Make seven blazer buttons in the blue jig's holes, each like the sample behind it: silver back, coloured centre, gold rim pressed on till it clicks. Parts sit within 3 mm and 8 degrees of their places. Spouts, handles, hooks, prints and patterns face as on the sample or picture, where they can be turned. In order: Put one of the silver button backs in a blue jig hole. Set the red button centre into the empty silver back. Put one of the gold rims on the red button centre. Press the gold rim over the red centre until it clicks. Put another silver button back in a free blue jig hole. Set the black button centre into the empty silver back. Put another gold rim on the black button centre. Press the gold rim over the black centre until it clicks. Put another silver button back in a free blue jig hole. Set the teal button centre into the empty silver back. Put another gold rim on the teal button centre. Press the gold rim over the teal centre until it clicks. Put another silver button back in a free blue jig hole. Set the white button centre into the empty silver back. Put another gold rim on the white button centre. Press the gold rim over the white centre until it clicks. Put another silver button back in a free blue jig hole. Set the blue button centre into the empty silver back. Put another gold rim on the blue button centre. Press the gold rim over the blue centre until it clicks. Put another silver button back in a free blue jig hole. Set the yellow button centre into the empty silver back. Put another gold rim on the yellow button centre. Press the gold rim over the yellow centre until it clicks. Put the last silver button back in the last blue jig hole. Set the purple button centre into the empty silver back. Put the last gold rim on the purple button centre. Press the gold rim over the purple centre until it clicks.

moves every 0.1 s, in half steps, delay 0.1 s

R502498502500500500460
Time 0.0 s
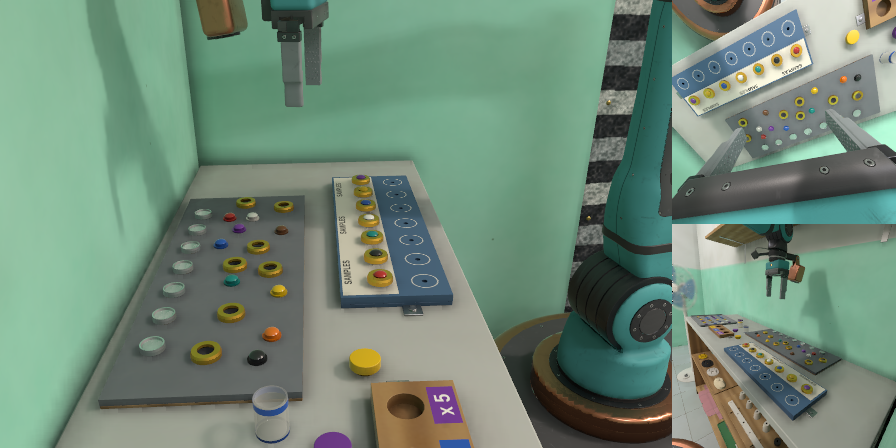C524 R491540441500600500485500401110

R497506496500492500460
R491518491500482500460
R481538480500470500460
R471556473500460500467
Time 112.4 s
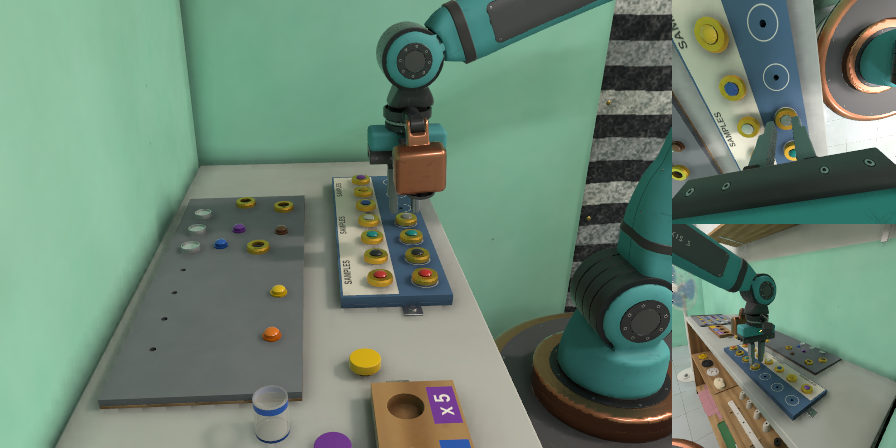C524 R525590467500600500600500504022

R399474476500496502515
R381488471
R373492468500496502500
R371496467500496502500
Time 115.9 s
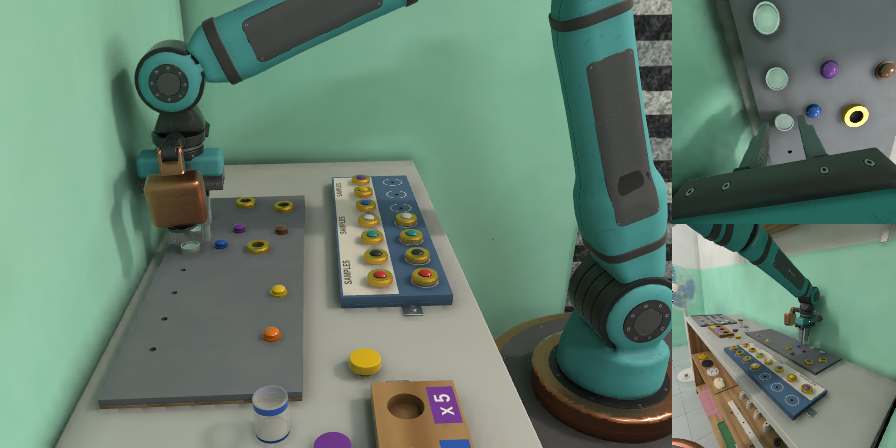C524 R446595449498600500599502512037

R502508502
hold
hold
R502498500500500500463
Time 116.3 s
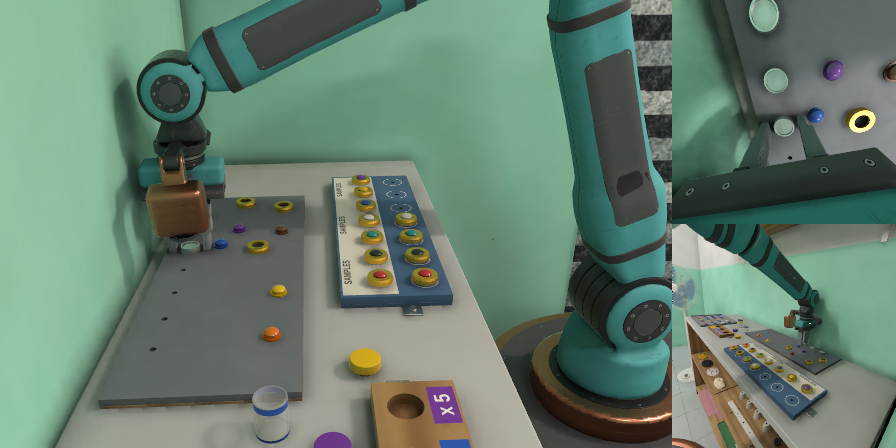C524 R446597449497600500599502512037

hold
hold
hold
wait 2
R502474502
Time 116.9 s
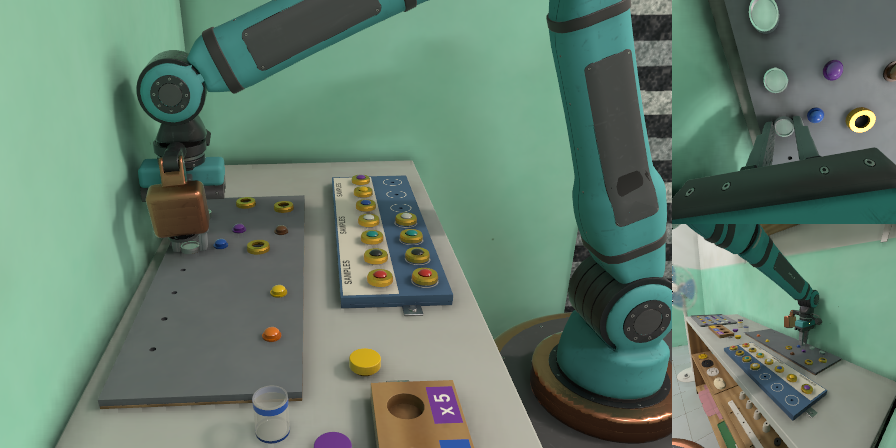C524 R446597449498600500599502512026

R506452503
R523432511
R546430520
R579444534500502500500
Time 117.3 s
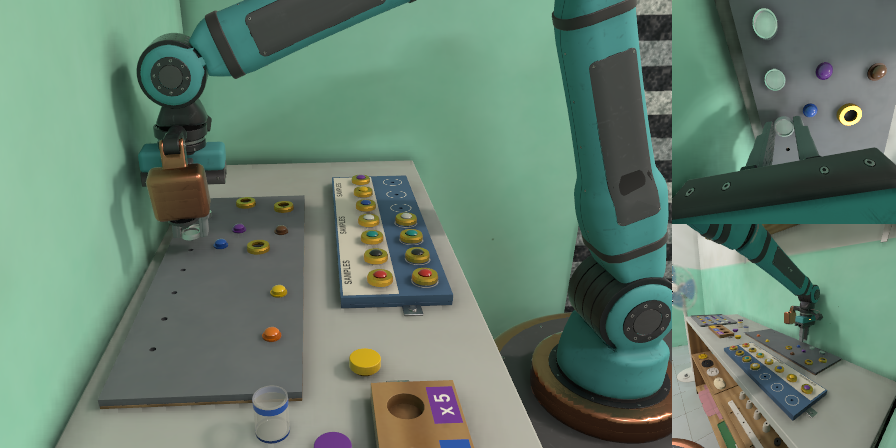C524 R448590450498600500599502512026

R605460545500504500500
R625476551500504498500
R631488555500504498500
R633496556500504498500
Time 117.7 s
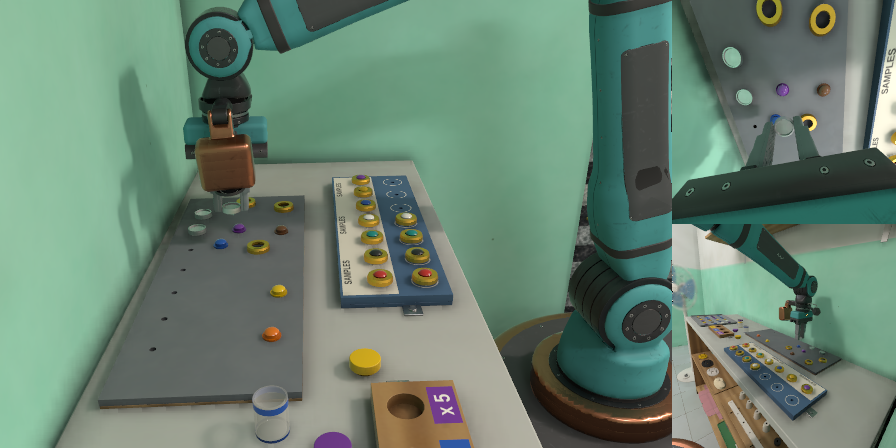C524 R464584457497600500599503510026

R633498556500504498500
R635498555500504498500
R635498557500504498500
R634498556500504498500
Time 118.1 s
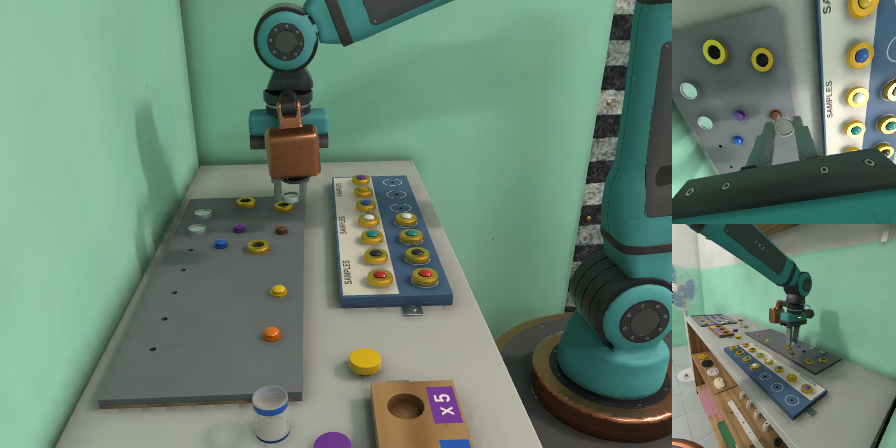C524 R485584466498600500600502508026

R634498557500506498500
R634500556
R633504555500504498500
R623510551500504498500
